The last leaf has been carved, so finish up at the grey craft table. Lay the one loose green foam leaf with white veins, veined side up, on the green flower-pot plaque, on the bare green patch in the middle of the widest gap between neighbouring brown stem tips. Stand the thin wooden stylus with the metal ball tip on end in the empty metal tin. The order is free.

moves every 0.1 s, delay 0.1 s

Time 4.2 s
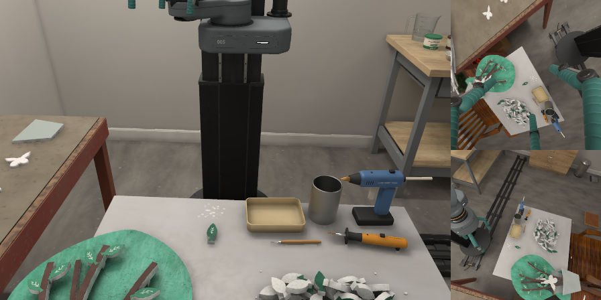C532 R460544467490599486485513598128e465473537

hold
B500504500
B500516500
B500531500
B500544499
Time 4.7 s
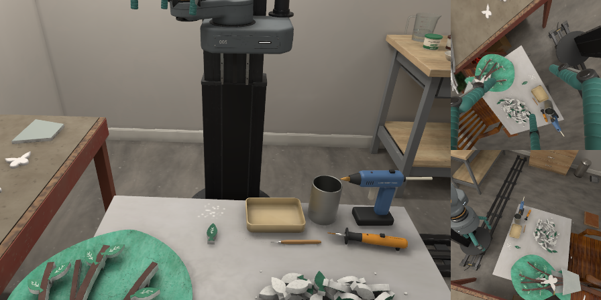C532 R463545467491599486486513598128e467473537

B500553499
B500557499
B500556500
B500552500
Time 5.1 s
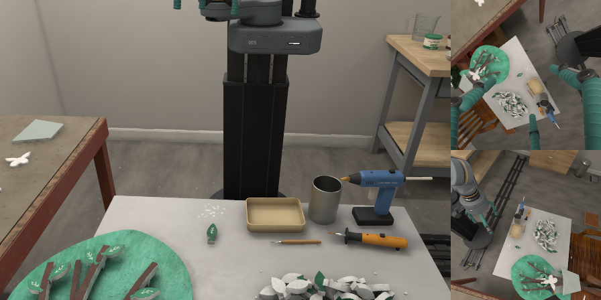C532 R487544466490599486486513598128e489473536

B500542499
B500529499
B500513500
hold
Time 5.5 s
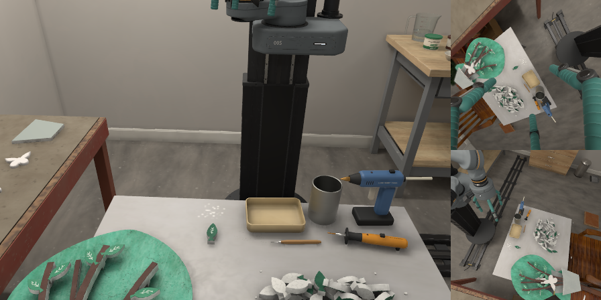C532 R505544465490598486486513598128e508473534

hold
hold
hold
hold
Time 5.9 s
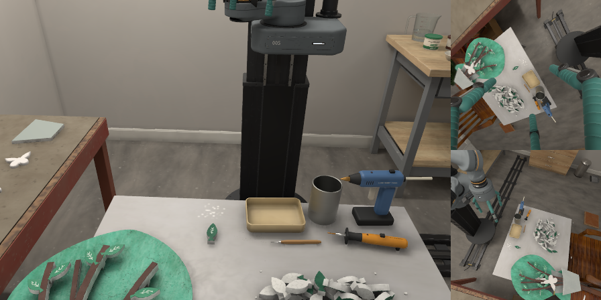C532 R503544465490599486486513598128e508473534

hold
hold
R500501500
R501505500e500505500
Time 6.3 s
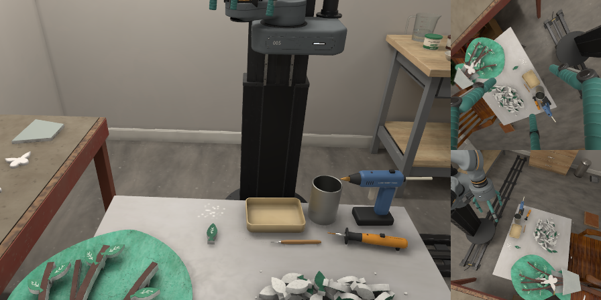C532 R503545465490598486486513598128e509473534

R500512500e500512500
R499518500e500518500
R500524500e500520500
R501525500e500521500
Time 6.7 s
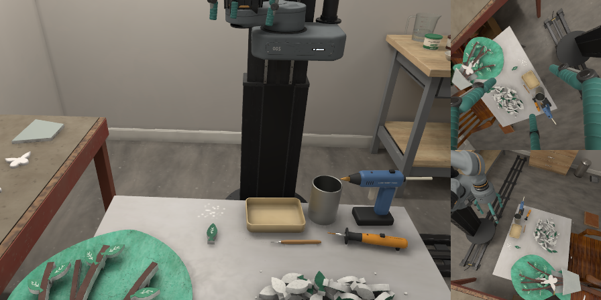C532 R503551465490599486486513598128e509478534

R500523500e500521500
R500521500e500521500
R500520500e500521500
R500520500e500521500
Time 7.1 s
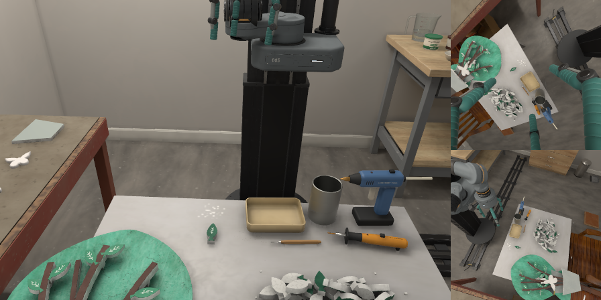C532 R504562465490599486486513598128e509490534

R500520500e500521500
R500520500e500521500
R500520500e500521500
R500518500e500521500
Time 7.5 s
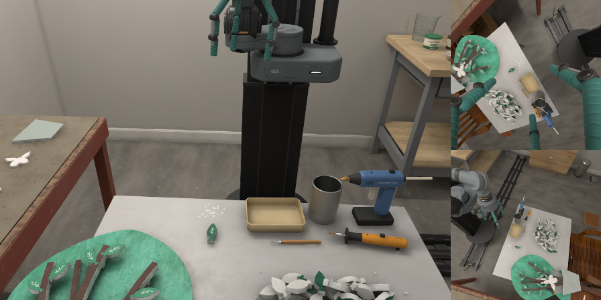C532 R504570465490598486486513598128e509497534

R500512500e500518500
hold
hold
hold
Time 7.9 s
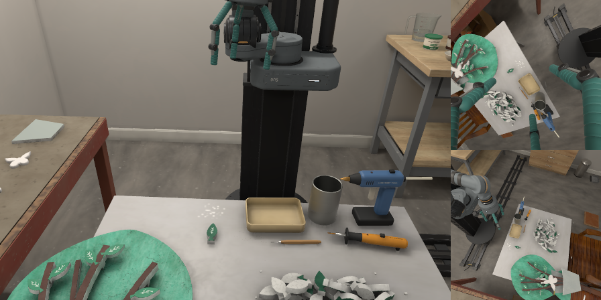C532 R504574465490598486486513598128e509504534

hold
R500501500
R500503499500500500496
R497512494
R494522489499499500488
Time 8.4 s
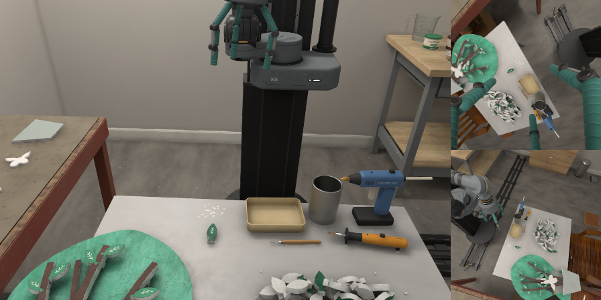C532 R504575465490598486486513598127e509503534

R492533482498497501500
R490541478496495503485
R489545475493492504500
R489546475491489505484
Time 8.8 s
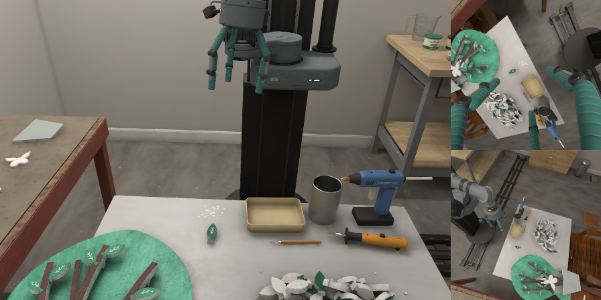C532 R500589457489598483482515597112e508505528

R489544476490487506500
R491541476489486506487
R491539477488486506500
R491537479488486507486
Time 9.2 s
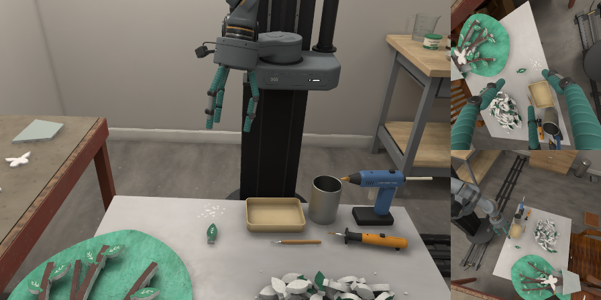C532 R495608446485593468463525590093e506508521

R493534481488486506500
R497531483489487505500
R499519491493492503500
R501506497497496501500e498508502
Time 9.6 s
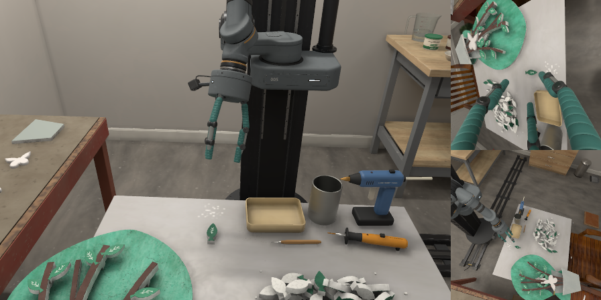C532 R492625438484585449443534575079e503521516

Re498496497
hold
hold
hold
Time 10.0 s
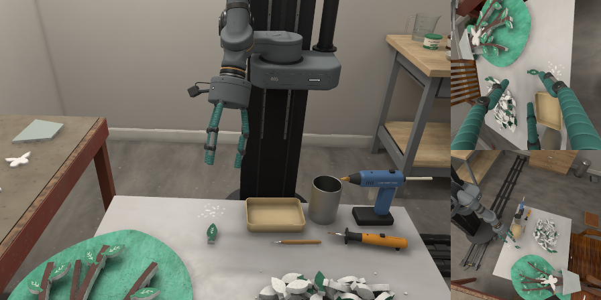C532 R492626437485584448441535573079e503520516

hold
hold
R500501499499500500491
R498509495497496502500e499513502
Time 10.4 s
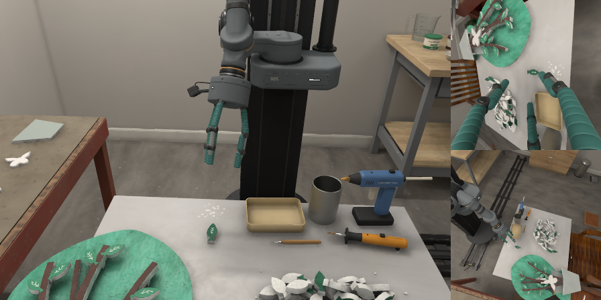C532 R492625437485584448441535573079e503520516

R496518490494492504500e496517493
R497520489493491504500
R501515491
hold
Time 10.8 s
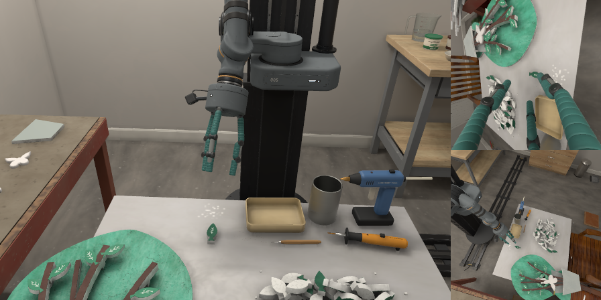C532 R490632434486580442433536565070e502528515

hold
hold
hold
hold
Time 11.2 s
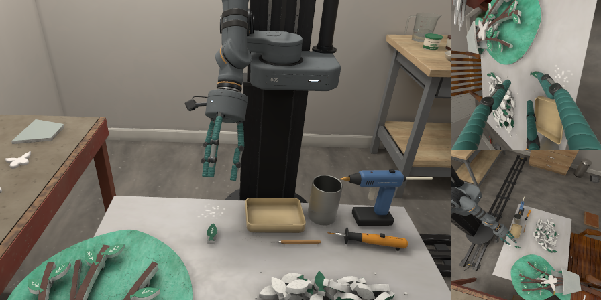C532 R491633433487579440432537564070e502529516

hold
hold
R500499500e499501502
hold
Re499501502
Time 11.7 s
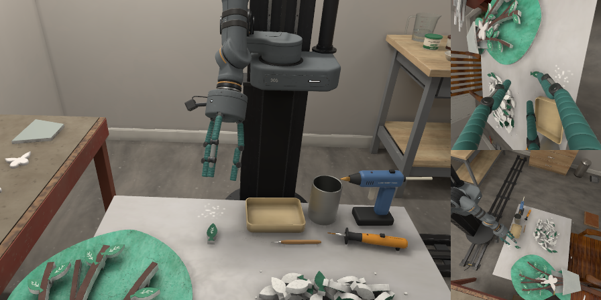C532 R491632433487579440432537563070e502529516

Re499501502
R500501500e499502501
Re499501501
Re499501501
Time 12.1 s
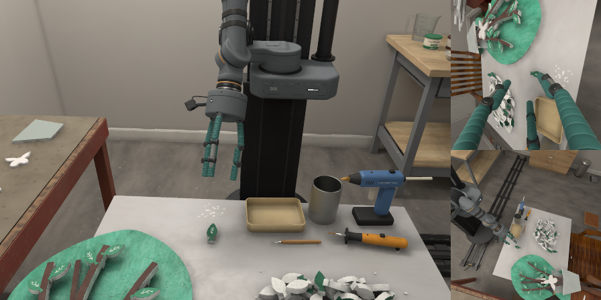C532 R491632433487579440432537563070e502530517

hold
Re500501500
R500501500
hold
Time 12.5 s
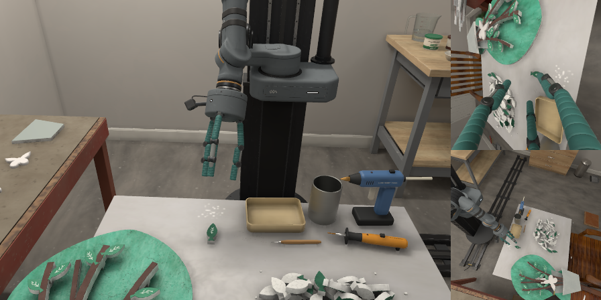C532 R491632433487579440432537563070e502530518

hold
hold
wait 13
Re500500501
Re500501501
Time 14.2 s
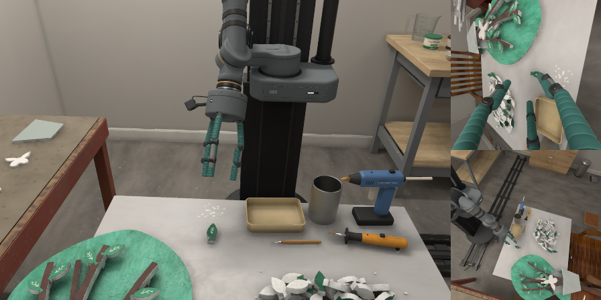C532 R491632433487579440432537563070e502531518

hold
R500499500
Re501500500
Re501501500
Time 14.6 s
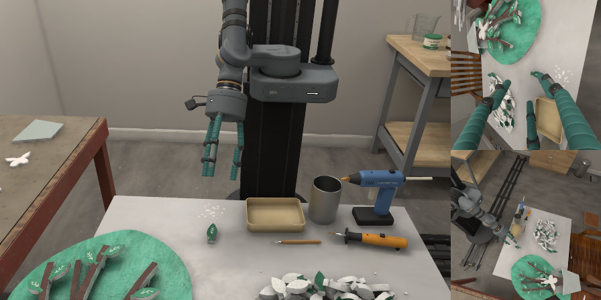C532 R491632433487579440432537563070e502531518

Re501501500
Re501500500
Re502501501
Re502501501
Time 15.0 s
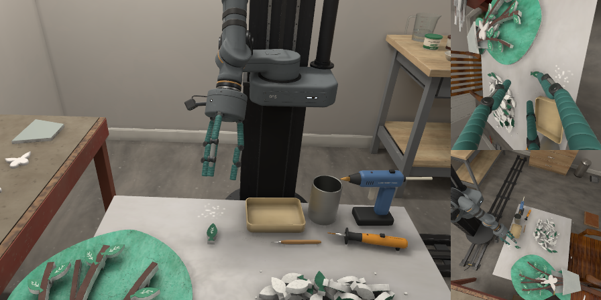C532 R491632433487579440432537563070e502531519

Re502501500
Re503501500
Re504502500
Re505502501
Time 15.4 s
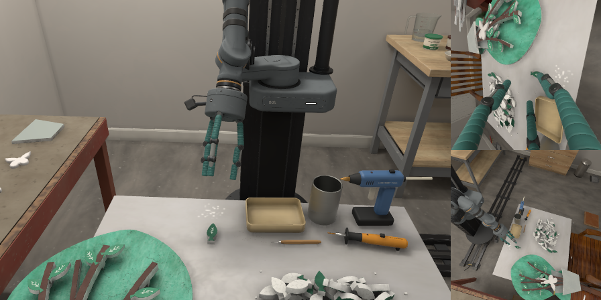C532 R491632433487579440432537563070e503531519

Re505502500
Re506502500
R499501500e508502500
Re509503500
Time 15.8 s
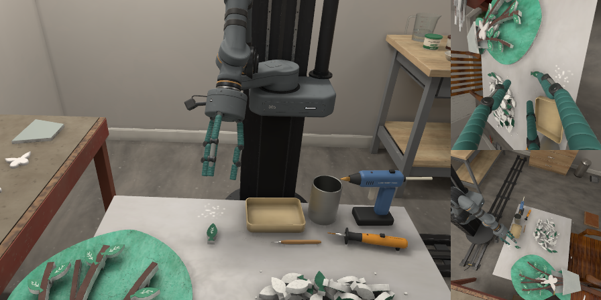C532 R491632433487579440432537563070e505532520

R500501500e511503500
Re513502499
Re514502498
Re513502497
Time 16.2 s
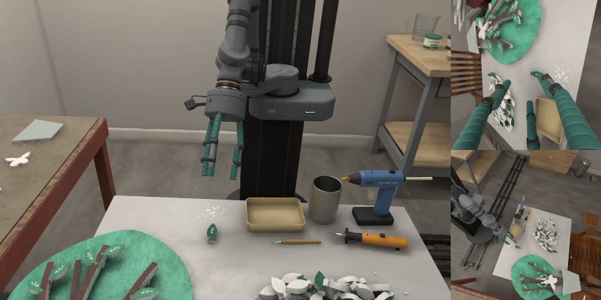C532 R491632433487579440432537563070e509534520

hold
R500501500e509503498
Re509503499
hold
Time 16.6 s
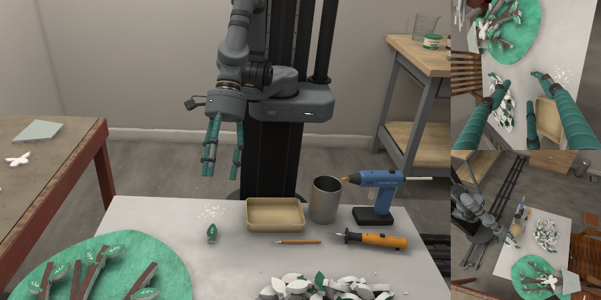C532 R491632433487579440432537563070e515535520

hold
hold
hold
hold
hold
